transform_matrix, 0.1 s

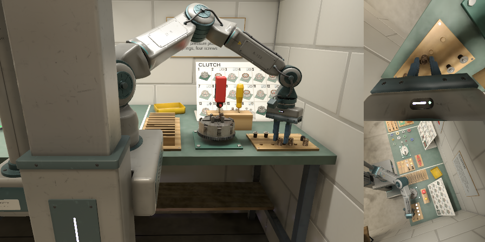R 274 -546 814, 0 0 -100, 70 71 -1, 26. Base. Camera -573 -177 1155, 95 -2 -31, -1 -100 1
matrix: -0.713 0.701 -0.005 0.274 0.701 0.713 -0.004 -0.546 0.001 -0.006 -1.000 0.814; gripper: 0.026
base: 0.000 0.000 0.000

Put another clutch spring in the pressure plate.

matrix: -0.713 0.701 -0.004 0.274 0.701 0.713 -0.004 -0.547 0.000 -0.006 -1.000 0.815; gripper: 0.000
base: 0.000 0.000 -0.001
